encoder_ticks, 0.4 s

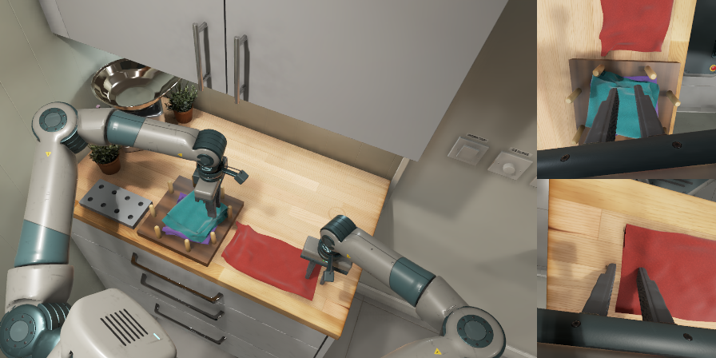R joints 109 46 -112 117 -80 74 -117, 534 -220 15, -1 6 -100, -7 100 6, 33. L joints 114 31 -100 109 -70 86 -4, 544 112 131, 0 1 -100, -98 -18 0, 25. Torso joints 650. Base. Camera 17 -230 1092, 57 20 -79, 41 -91 6
3289,2570,770,3380,1135,2889,720,33,3342,2396,909,3285,1247,3027,2003,25,650,0,0,2048

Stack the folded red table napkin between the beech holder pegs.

3285,2568,769,3381,1130,2885,724,28,3342,2395,909,3284,1247,3027,2002,25,650,0,0,2048
